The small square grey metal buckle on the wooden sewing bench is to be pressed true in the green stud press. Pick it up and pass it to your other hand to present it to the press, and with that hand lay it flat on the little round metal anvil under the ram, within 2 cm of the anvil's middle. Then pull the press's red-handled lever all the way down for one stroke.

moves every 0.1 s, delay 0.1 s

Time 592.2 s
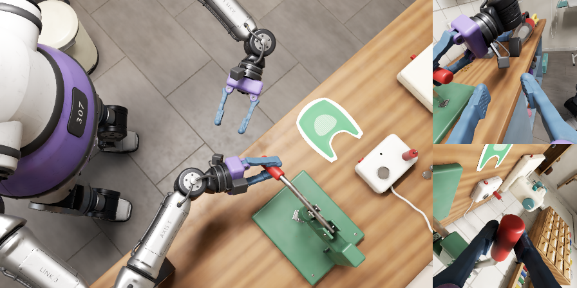C577 R539756294593526525510415552018e446729213 L509762319466526410406500535046e470721417

R499474497513500512500e498474493
R501474495513500512500e497473493
R502474494513500512500e496475493
R504473492513501512500e496477495 Le500500500
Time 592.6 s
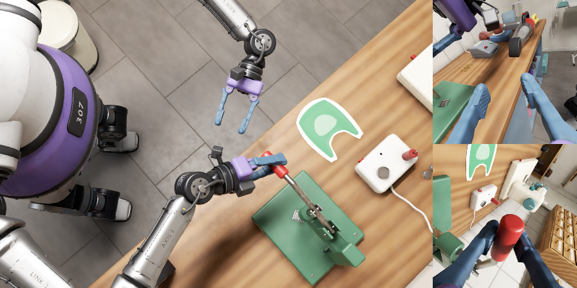C577 R539742294586538533528409531018e445714210 L509762319466526410406500535046e470721417

R505474491513501512500
R506476490512501512500
R506479490511500510500
R504485491508500507500
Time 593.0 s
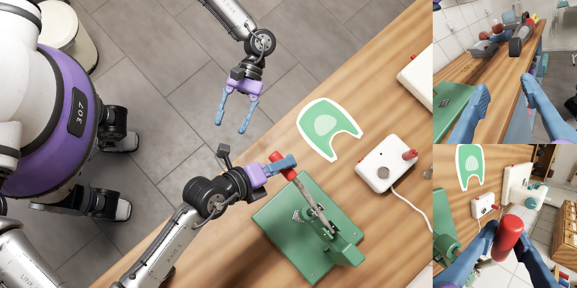C577 R542730291579546541544411514018e444705209 L509762319466526410406500535046e470721417

R502491493505501504500
R501496495502501502500
hold
R499500497
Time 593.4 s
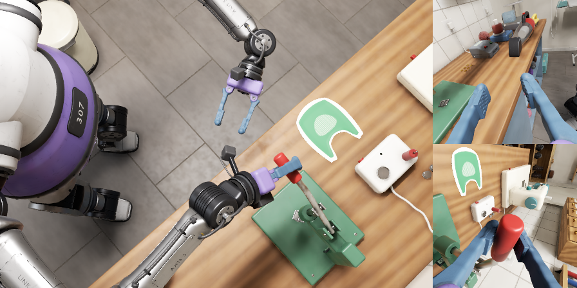C577 R543728290577547543548413510018e443704209 L509762319466526410406500535046e470721417

hold
R499500497500500500539
hold
hold
hold
